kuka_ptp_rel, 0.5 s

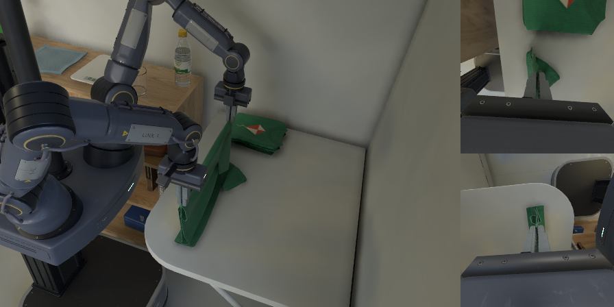R joints -13 35 27 106 -36 61 -30, 386 -18 939, 0 0 -100, -100 0 0, 3. L joints 56 15 42 107 -34 60 -89, 381 378 939, 0 0 -100, 100 0 0, 4. Torso joints 486. Base. Camera 667 -640 1684, -20 74 -65, 94 32 8

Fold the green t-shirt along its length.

R: PTP_REL {A1 -0.63, A2 -1.85, A3 0.61, A4 2.77, A5 0.72, A6 -0.62, A7 1.52}
R: GRIP(1.4)
L: PTP_REL {A1 2.06, A2 -3.18, A3 -0.06, A4 2.67, A5 2.28, A6 -1.34, A7 -2.47}
L: GRIP(0.9)
